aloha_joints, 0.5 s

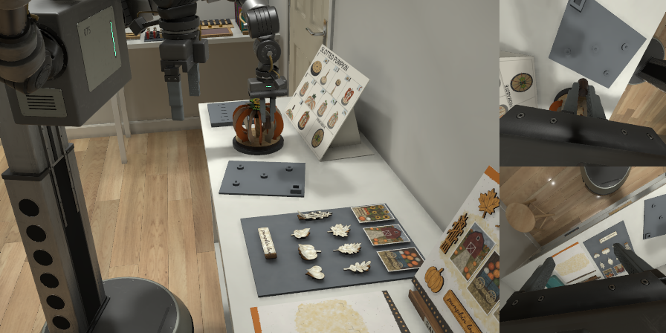R joints 150 40 -134 110 -78 40 146, 453 -357 442, 0 0 -100, 0 100 0, 110. L joints 103 24 -116 98 -68 8 -89, 537 198 175, 1 0 -100, -95 -30 0, 16. Torso joints 789. Base. Camera 707 -1207 783, -14 86 -48, 99 15 -2
[1.794, 0.420, -2.019, 1.717, -1.187, 0.146, -1.558, 0.14, 2.621, 0.703, -2.330, 1.911, -1.359, 0.702, 2.553, 1.00, 0.789, 0.000, 0.000, 0.000]

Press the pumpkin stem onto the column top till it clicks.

[1.927, 0.782, -2.056, 1.917, -1.274, 0.159, -1.739, 0.00, 2.621, 0.703, -2.331, 1.910, -1.359, 0.702, 2.550, 1.00, 0.789, 0.000, 0.000, 0.000]
